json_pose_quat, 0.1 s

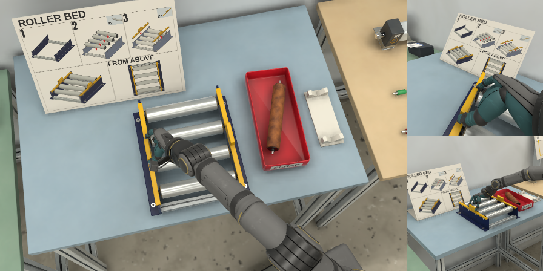R 625 249 89, 15 47 -87, 96 -29 0, 36, tips 15 6 105, 15 73 106, 5 38 53. Camera 167 343 1284, 33 -19 -93, -48 -88 1
{"arm": {"position": [0.625, 0.249, 0.089], "rotation": [0.151, -0.776, -0.575, -0.208], "gripper": 0.036, "thumb": [0.015, 0.006, 0.105], "index": [0.015, 0.073, 0.106], "middle": [0.005, 0.038, 0.053]}}

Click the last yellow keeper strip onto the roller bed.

{"arm": {"position": [0.625, 0.250, 0.091], "rotation": [0.151, -0.778, -0.575, -0.201], "gripper": 0.021, "thumb": [0.016, 0.035, 0.100], "index": [0.015, 0.045, 0.101], "middle": [0.005, 0.037, 0.053]}}
